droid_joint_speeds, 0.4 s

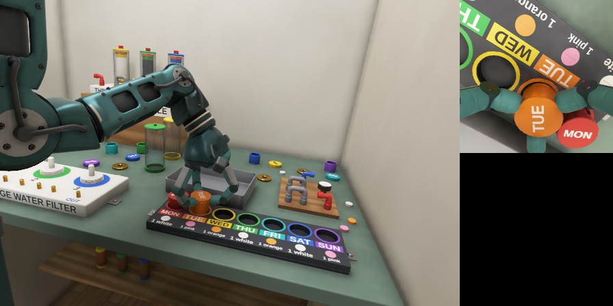R joints 21 -12 118 -35 -88 -119, 292 -151 36, 0 1 -100, -6 100 1, 36, tips 0 -24 135, 24 14 134, -24 14 135. Torso joints 785. Base. Camera -192 -297 317, 93 19 -31, 22 -97 9

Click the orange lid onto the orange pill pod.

[-0.06, -0.01, -0.05, -0.08, 0.04, 0.08, 0.86, 0.000, -0.005, 0.003, 0.006, 0.004, 0.005, -0.006, 0.004, 0.006, 0.000, 0.000, 0.000, 0.000]
